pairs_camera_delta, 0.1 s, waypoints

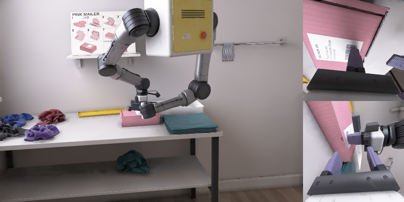R -40 55 2038, -12 1 99, -6 -100 0, 66. L -53 63 2146, 3 98 21, 14 20 -97, 0. Base. Camera 591, -3 -98 -21

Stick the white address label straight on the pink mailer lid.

R: position x=+0 y=+0 z=+0 rotation rx=+0.3 ry=+0.2 rz=+0.8 | L: position x=-22 y=-56 z=-22 rotation rx=+0.3 ry=+0.0 rz=-0.5 grip=+40 | base forward=+0 left=+0 turn_left=+0.0
